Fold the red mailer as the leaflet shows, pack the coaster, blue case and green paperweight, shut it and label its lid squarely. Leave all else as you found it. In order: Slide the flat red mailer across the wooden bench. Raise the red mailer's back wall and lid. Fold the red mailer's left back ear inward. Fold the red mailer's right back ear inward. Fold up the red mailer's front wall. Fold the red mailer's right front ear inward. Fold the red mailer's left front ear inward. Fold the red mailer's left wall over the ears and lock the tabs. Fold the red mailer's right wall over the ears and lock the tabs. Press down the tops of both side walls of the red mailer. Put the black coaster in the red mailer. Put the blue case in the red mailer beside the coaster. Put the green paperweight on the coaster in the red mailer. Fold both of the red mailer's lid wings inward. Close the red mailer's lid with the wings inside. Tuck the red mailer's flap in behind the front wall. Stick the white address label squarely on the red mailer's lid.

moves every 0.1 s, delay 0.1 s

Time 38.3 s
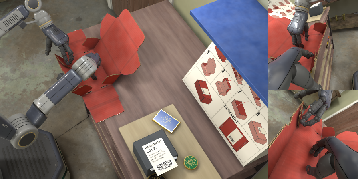C557 R459767451523597510472497596032t515523625i524571626m506570625r490540566l478539559e406738369 L419764469492596472413507548096t515512623i523396625m506394625r490460566l479461559e343742457

L503474504
L502473506i501496498
L490476518500500495500
Ri502509501 L475481533499499490500i500497499
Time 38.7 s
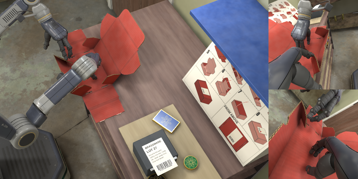C557 R459767451523597510472497596032t515523625i524571626m506570625r490540566l478539559e406738369 L419753471493596473413507549096t515512623i524396625m506394625r490460566l479461559e347741461

L467496545499498488500i500498499
Ri502508501 L466512552499498488500
L467522553499498488500
L468527552500498488500i500497499
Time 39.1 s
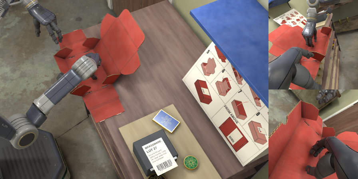C557 R458767451523597510472497596032t515523625i524571625m506570625r490540566l478539559e406738369 L405754491512595471415524546096t515512623i524398625m506393625r490460566l479461559e344741462

L472535549500498488500
L476543544500498488500
L487554531501498488500
Ri503508502 L499563513501498488500
